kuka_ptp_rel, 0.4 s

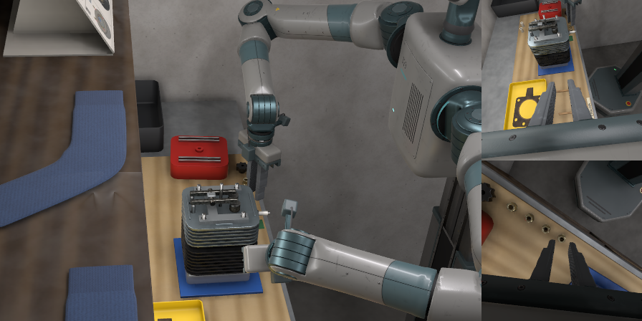R joints 70 46 -103 129 -118 78 -118, 413 -201 85, -1 0 -100, -42 91 0, 27. L joints 79 77 -82 109 -52 67 -68, 502 323 326, 0 -71 -71, -100 0 0, 24. Torso joints 888. Base. Camera 796 1455 1394, -16 -80 -58, -99 15 6

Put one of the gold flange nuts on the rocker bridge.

R: PTP_REL {A1 -3.16, A2 -0.73, A3 -1.21, A4 -2.79, A5 -4.00, A6 -2.11, A7 -0.03}
